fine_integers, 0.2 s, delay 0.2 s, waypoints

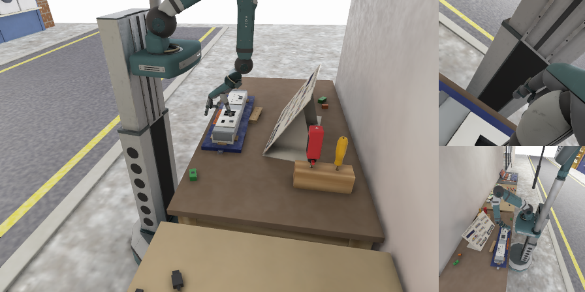R 259 43 109, 6 -13 -99, -99 -13 -4, 66, tips 15 -8 124, 16 101 125, 6 44 74. Base. Camera 682 -1040 688, -30 78 -54, 94 34 -3
25941,4293,10940,23098,-20294,2019,6574,1517,-830,12421,1553,10121,12521,614,4366,7412,0,0,0

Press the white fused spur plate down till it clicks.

25942,4307,10632,23083,-20319,1997,4912,1517,370,12421,1553,8921,12521,615,4368,7423,14,0,5
